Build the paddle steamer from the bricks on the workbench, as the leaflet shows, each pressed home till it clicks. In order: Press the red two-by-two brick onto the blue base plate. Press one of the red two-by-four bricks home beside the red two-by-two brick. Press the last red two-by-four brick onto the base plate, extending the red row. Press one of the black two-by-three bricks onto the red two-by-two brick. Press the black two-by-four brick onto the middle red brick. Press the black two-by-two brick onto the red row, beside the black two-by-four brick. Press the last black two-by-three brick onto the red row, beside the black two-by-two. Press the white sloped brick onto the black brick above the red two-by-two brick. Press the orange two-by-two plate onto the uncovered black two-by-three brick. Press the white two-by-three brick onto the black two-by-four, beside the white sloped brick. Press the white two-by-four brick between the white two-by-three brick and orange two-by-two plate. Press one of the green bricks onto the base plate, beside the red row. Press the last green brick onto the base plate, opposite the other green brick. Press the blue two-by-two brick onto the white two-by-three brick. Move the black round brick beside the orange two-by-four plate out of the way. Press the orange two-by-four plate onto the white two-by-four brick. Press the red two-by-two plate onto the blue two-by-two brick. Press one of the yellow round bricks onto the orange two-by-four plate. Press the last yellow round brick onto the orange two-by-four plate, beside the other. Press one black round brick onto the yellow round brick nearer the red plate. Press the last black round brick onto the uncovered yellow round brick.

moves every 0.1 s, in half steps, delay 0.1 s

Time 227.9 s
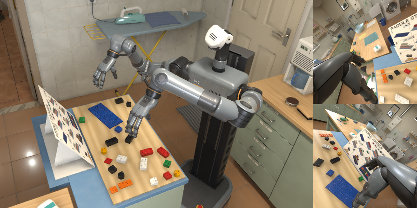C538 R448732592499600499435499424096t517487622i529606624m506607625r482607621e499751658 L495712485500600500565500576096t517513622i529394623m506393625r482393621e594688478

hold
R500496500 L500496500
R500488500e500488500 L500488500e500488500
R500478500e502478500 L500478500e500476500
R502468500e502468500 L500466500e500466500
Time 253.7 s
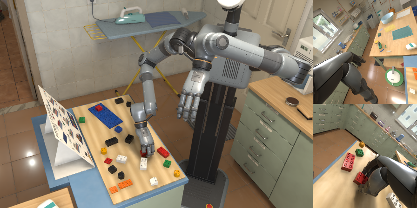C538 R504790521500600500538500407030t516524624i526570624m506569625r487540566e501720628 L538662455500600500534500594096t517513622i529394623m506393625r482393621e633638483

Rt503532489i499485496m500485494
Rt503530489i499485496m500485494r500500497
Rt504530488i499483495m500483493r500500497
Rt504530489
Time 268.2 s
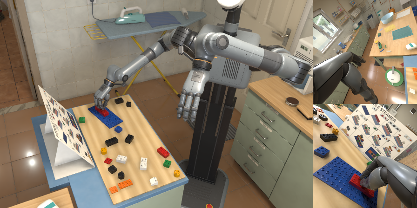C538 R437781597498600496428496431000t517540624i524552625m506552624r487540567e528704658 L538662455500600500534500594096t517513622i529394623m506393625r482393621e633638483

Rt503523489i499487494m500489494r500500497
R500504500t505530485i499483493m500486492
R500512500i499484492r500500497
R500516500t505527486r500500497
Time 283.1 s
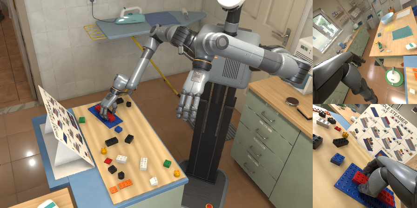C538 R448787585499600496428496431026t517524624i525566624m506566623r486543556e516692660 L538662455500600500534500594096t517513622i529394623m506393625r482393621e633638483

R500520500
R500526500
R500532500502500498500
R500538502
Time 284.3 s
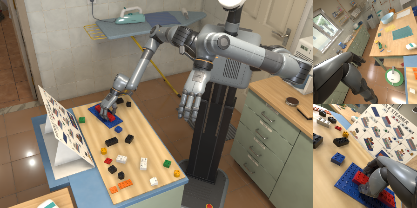C538 R448788585499600496428497431025t516523623i525565624m506565622r486543556e515693659 L539662455500600500534500594096t517513622i529394623m506393625r482393621e633638483

hold
R500504502 L496500501
hold
hold
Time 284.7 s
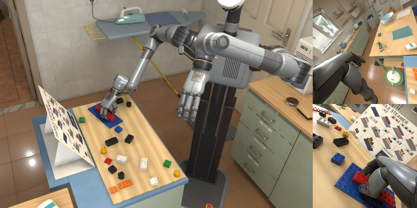C538 R448788585499600496428496431026t516524623i525566624m506566623r486543556e516693660 L538662455500600500534500594096t517513622i529394623m506393625r482393621e633638483

hold
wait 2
R498498502
R498492502
R500494500
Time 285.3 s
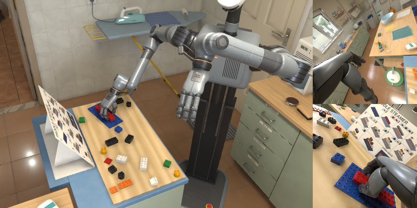C538 R448787585499600496428497431026t516524623i525566624m506566623r486543556e516692660 L538662455500600500534500594096t517513622i529394623m506393625r482393621e632638483

R502498498
R501502496 L504500499
hold
R500504500
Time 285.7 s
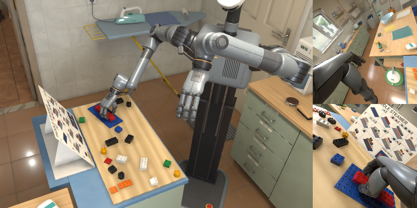C538 R448787585499600496428497431026t516524623i525566624m506566623r486543556e516692660 L538662455500600500534500594096t517513622i529394623m506393625r482393621e633638483

R498506500
R498506500
R500508500
R502512500
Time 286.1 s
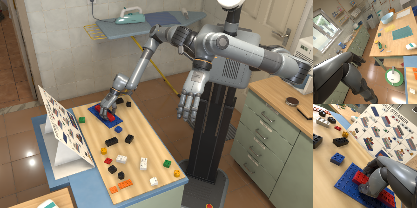C538 R447788585499600496428497431026t516524623i525566624m506566623r486543556e515692660 L538662455500600500534500594096t517513622i529394623m506393625r482393621e633638483

R500516500
R500520500
R500524500
R500530500
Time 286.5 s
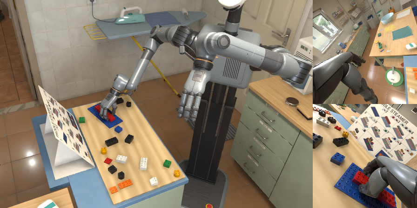C538 R447788585499600496428496431026t516524623i525566624m506566623r486543556e515693659 L539662456500600500535500594096t517513622i529394623m506393625r482393621e633638483

R500536500
R500540502
R500544502
R498546502 L485504497
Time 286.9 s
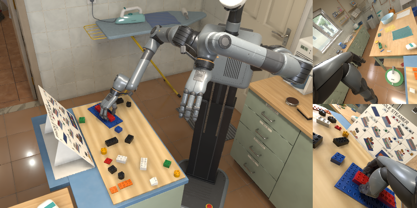C538 R447788585498600496428496431025t515524623i525566624m506566623r486543556e515694659 L540662456499600500535500594096t517513622i529394623m506393625r482393621e633638483

hold
hold
R489508498500500498500
hold
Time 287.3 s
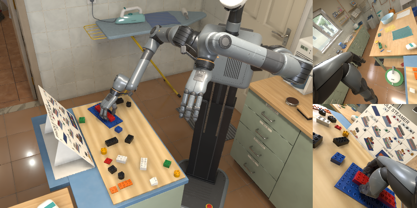C538 R447788585499600497428497431025t515524623i525565624m506565623r486543556e514694658 L540662456499600500535500594096t517513622i529394623m506393625r482393621e633638483

L489502496
R498508502 L498500500
hold
R498502500500500500500
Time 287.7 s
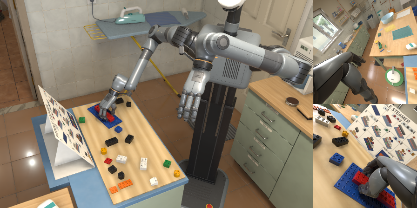C538 R446788584500600497428498431026t516523623i525565624m506565623r486543556e513693659 L539662456500600500534500594096t517513622i529394623m506393625r482393621e633638483

hold
R498502498
hold
hold
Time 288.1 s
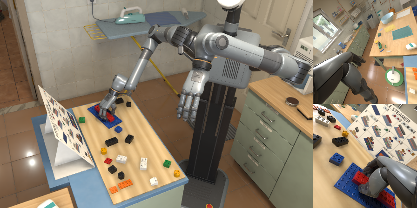C538 R446788584500600497428498431026t516523623i525565624m506565623r486543556e514692659 L538663456500600500534500594096t517513622i529394623m506393625r482393621e633638483

R500500500500500500500
hold
hold
L500500500
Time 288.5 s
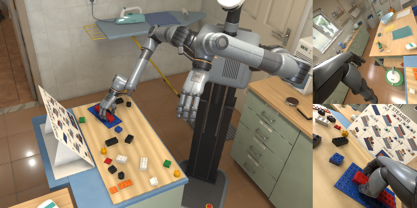C538 R446788584500600498428498431026t516523623i525565624m506565623r486543556e514692659 L538663455500600500534500594096t517513622i529394623m506393625r482393621e633638483

Rt502522494i499490497m500491497
Rt500505499i500497499m500498499
Rt500499500i500501500m500501500
Rt500499500i500501500m500501500
Rt500498500i500502500m500502500
Rt500498500i500502500m500502500
Rt500495500i501507500m500507500r500499502
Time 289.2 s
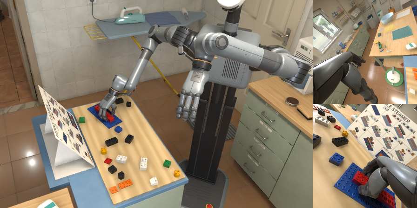C538 R446788584500600497428498431031t516520623i525568624m506568624r486543556e514692659 L538663455500600500534500594096t517513622i529394623m506393625r482393621e633638483

Rt501491500i501512500m500512500r500499505
Rt501493500r500499505
Rm500507501r500499505
Rr500499505
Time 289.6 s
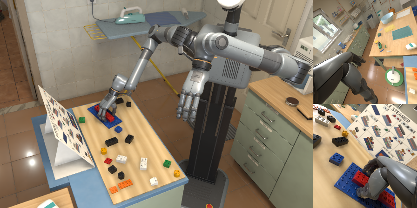C538 R446788584500600497428498431050t517513623i527579624m506579624r487542561e514692659 L538663455500600500534500594096t517513622i529394623m506393625r482393621e633638483

Ri500501500r500499504
Rr500499503
hold
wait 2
R500496500
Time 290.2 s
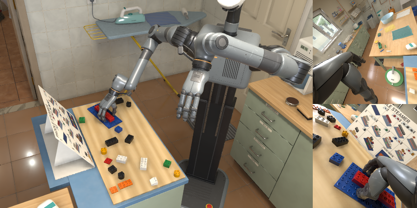C538 R446788584500600497428498431052t517512623i527581624m506581625r487540566e514692659 L538663455500600500534500594096t517513622i529394623m506393625r482393621e633638483

R500488502
R501480504498500502500
R503472503
R505472505500500500500
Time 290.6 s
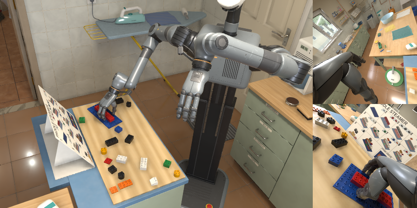C538 R446786584499600497428497431052t517512623i527581624m506581625r487540566e514691660 L538663455500600500534500594096t517513622i529394623m506393625r482393621e633638483

R503482503
hold
R500500498
hold
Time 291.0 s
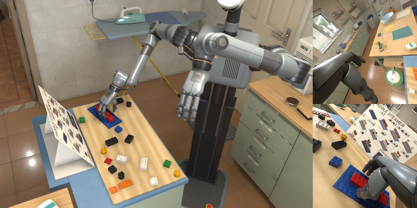C538 R447782585499600497428497431052t517512623i527581624m506581625r487540566e515687661 L538663455500600500534500594096t517513622i529394623m506393625r482393621e633638483

hold
Rt500502500i500499500m500499500
Rt500506500i500495500m500495500
hold
Rt500505500i500495500m500495500
Rt500504500i500496500m500495500
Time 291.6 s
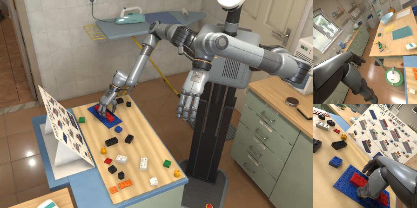C538 R447782585499600497428497431044t517516623i526577624m506577625r487540566e515688661 L538663456500600500534500594096t517513622i529394623m506393625r482393621e633638483

Rt500503500i500496500m500495500
Rt500503500i500496500m500495500
Rt500503500i500496500m500495500
Rt500504500i500496500m500495500
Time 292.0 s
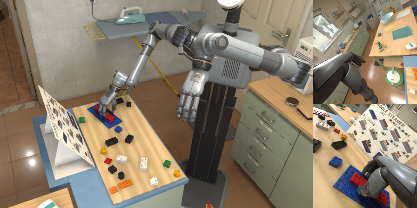C538 R447782585499600497428497431035t517520623i526572624m506571625r487540566e515688661 L538663455500600500534500594096t517513622i529394623m506393625r482393621e633638483

Ri500496500m500495500
Rt500504500i500496500m500495500
Rt500504500i500496500m500495500
Rt500504500i500496500m500494500
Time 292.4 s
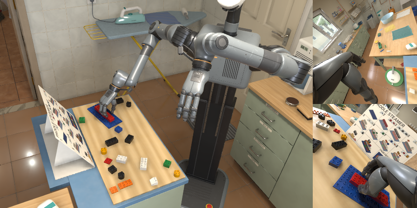C538 R447782585499600497428497431026t517524623i525567624m506565625r487540566e515688661 L538663455500600500534500594096t517513622i529394623m506393625r482393621e633638483

Rt500504500i500496500m500494500
Rt500504500i500496500m500494500
Rt500504500i500496500m500494499
Rt500504500i500496500m500494499
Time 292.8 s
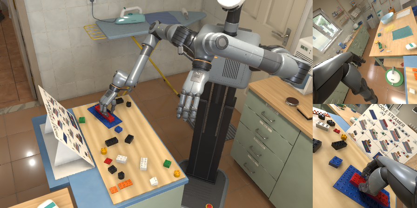C538 R447782585499600497428497431016t517528623i525562624m506558625r487540566e515688661 L538663455500600500534500594096t517513622i529394623m506393625r482393621e633638483

Rt500504500i500496500m500495500
Rt500504500i500496500
Rt500504500i500495500
Rt500504500i500495500
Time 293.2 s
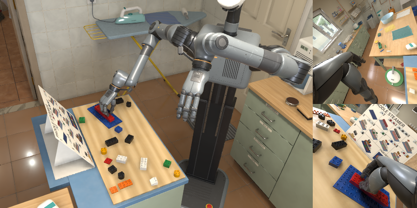C538 R447782585499600497428497431005t517533623i524558625m506552625r487540566e515688661 L538663455500600500534500594096t517513622i529394623m506393625r482393621e633638483

Rt500505500i500495500
Rt500505500
Rt500505500
Rt500501500m500499500
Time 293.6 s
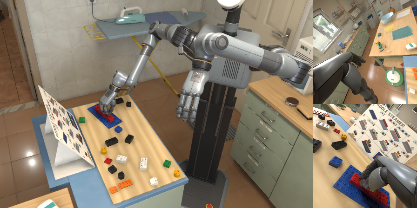C538 R447782585499600497428497431000t517538624i524552625m506551625r487540566e515688661 L538663455500600500534500594096t517513622i529394623m506393625r482393621e633638483

Rt501509497i499494498m500495498r500500499
Rt502520491i499488495m500490494r500500497
Rt504530485i499483492m500486491
R500506500t504529485r500500497
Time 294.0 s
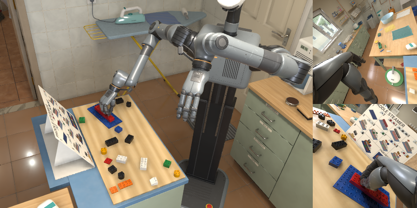C538 R447782585499600497428497431000t517541623i524551625m506548624r487540565e515688661 L538663455500600500534500594096t517513622i529394623m506393625r482393621e633638483

R500512500m500489493r500500497
R500518500r500500497
R502522502r500500497
R503528503r500500497
